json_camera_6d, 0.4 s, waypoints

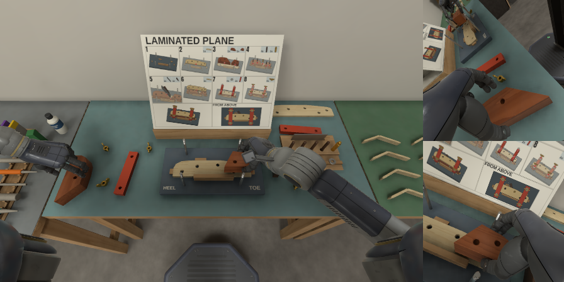R 101 62 644, -34 50 79, 0 -84 54, 43, tips 15 19 124, 23 78 125, 7 75 126, -10 43 56, -22 42 50. L -447 99 649, 0 54 84, -100 0 0, 71, tips 15 -4 124, 24 -90 125, 7 -90 126, -10 -40 66, -21 -39 59. Base. Head 0 57. Camera 667, 0 -54 -84
{"right": {"position": [0.101, 0.062, 0.644], "rotation": [-0.939, -0.185, -0.291, 0.000, -0.844, 0.537], "gripper": 0.043, "thumb": [0.015, 0.019, 0.124], "index": [0.023, 0.078, 0.125], "middle": [0.007, 0.075, 0.126], "ring": [-0.010, 0.043, 0.056], "little": [-0.022, 0.042, 0.050]}, "left": {"position": [-0.447, 0.099, 0.649], "rotation": [-0.002, 0.845, -0.535, -1.000, -0.002, 0.000], "gripper": 0.071, "thumb": [0.015, -0.004, 0.124], "index": [0.024, -0.090, 0.125], "middle": [0.007, -0.090, 0.126], "ring": [-0.010, -0.040, 0.066], "little": [-0.021, -0.039, 0.059]}, "base": [0.000, 0.000, 0.000], "head": [0.002, 0.999]}

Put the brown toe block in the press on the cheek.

{"right": {"position": [0.104, 0.062, 0.644], "rotation": [-0.939, -0.184, -0.291, -0.001, -0.844, 0.537], "gripper": 0.029, "thumb": [0.016, 0.044, 0.117], "index": [0.022, 0.067, 0.124], "middle": [0.006, 0.060, 0.121], "ring": [-0.010, 0.043, 0.056], "little": [-0.021, 0.041, 0.051]}, "left": {"position": [-0.445, 0.099, 0.649], "rotation": [-0.002, 0.845, -0.535, -1.000, -0.002, 0.000], "gripper": 0.072, "thumb": [0.015, -0.004, 0.124], "index": [0.024, -0.090, 0.125], "middle": [0.007, -0.090, 0.126], "ring": [-0.010, -0.040, 0.066], "little": [-0.021, -0.039, 0.058]}, "base": [0.000, 0.000, 0.000], "head": [0.002, 0.999]}
